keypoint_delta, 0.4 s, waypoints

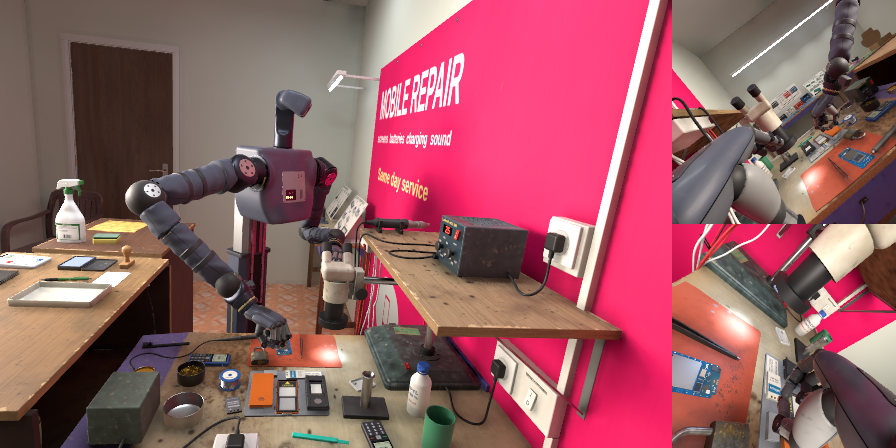R -116 570 937, 20 96 -18, 96 -22 -14, 0, tips 17 39 106, 19 54 108, 6 44 68, -10 41 61, -21 40 55. L 1 463 1275, -6 79 -61, 7 62 78, 96, tips 15 12 123, 21 -106 124, 4 -106 125, -13 -107 122, -28 -104 102. Base. Camera 630, 2 21 98, 100 -9 0

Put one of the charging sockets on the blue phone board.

R497497519483502507481504496t500502499i500497498m500500501r500500500l500500500 L500500500 B500500500
